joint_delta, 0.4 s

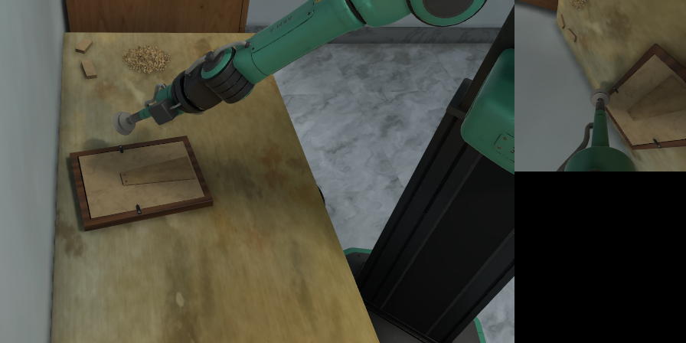R joints 68 37 78 23 -97 10 18, 262 -622 84, 10 -70 -70, -9 70 -71, 40. Torso joints 712. Camera 781 -117 732, -64 -28 -72, -53 84 14

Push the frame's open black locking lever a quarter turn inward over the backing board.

R496386522592525503478500
